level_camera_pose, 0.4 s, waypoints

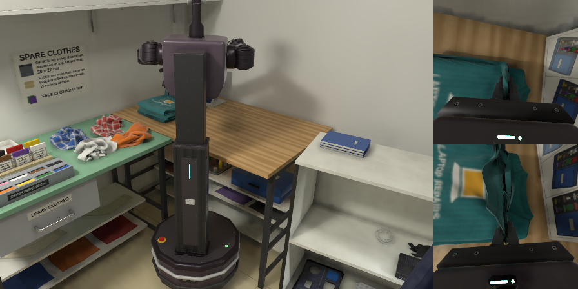R -162 770 2287, -29 88 39, 62 -14 77, 7. L -320 771 2412, -20 91 35, 62 -16 77, 8. Base. Camera 1661, 1 43 90, 100 -2 0
R460693822471588539562486577007 L420693853480591535562484577008 B500500500

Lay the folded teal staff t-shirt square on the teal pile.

R462696823469588537563490577004 L423696855479592533563487577005
